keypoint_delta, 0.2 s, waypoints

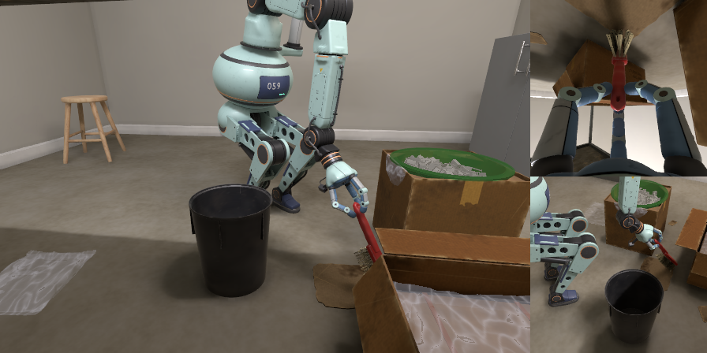R 261 372 739, 39 72 -58, 92 -35 19, 18, tips 0 -19 145, 15 9 144, -12 7 144. Camera 618, 0 34 94, 100 1 0

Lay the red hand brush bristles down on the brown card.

R490514518512498504484509498t500517491i481484486m517490489
